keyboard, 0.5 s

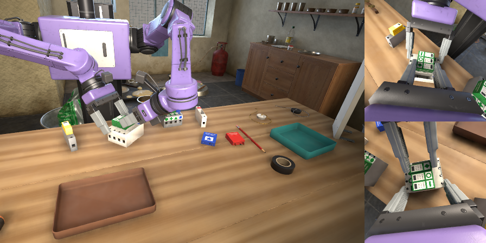R -187 340 590, 52 82 -25, -43 0 -90, 90. L -139 309 568, -73 59 35, 44 1 90, 44. Camera 382, 3 47 88, 100 -7 0

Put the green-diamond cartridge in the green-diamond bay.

R> x12 L> r2 x14
